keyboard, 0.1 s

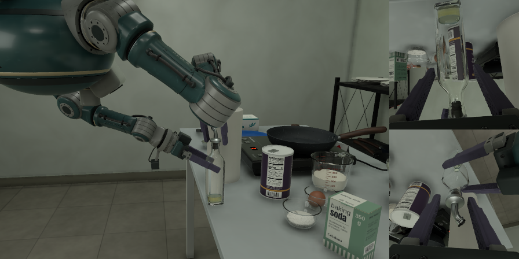R 63 252 878, 17 94 30, -87 0 49, 48. L 55 331 881, 85 50 15, -17 0 99, 69. Camera 1298, 0 25 97, 100 0 0

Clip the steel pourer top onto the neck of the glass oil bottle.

R> z7 L> z10
